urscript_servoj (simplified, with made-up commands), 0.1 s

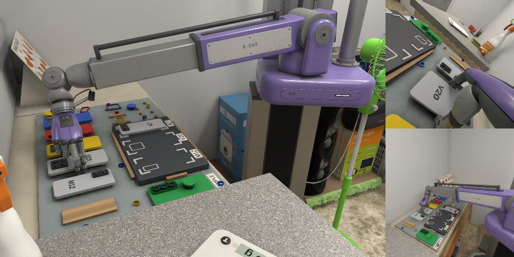R joints 73 81 280 36 -90 -106, 358 -652 37, 0 0 -100, 87 50 0, 70, tips 15 4 122, 24 89 123, 7 89 123, -8 30 73, -17 31 63. Torso joints 696. Base. Camera 1094 -257 526, -89 -8 -45, -9 100 0
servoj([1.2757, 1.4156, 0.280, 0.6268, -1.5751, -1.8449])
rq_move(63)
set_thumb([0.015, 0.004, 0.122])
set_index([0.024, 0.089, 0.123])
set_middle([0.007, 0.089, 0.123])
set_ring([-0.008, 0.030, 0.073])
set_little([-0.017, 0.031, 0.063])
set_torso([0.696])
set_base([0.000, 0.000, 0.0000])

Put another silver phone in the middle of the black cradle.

servoj([1.2784, 1.4365, 0.270, 0.6257, -1.5985, -1.8406])
rq_move(104)
set_thumb([0.016, 0.024, 0.121])
set_index([0.024, 0.078, 0.124])
set_middle([0.006, 0.079, 0.122])
set_ring([-0.008, 0.029, 0.069])
set_little([-0.016, 0.030, 0.060])
set_base([0.000, 0.000, 0.0004])
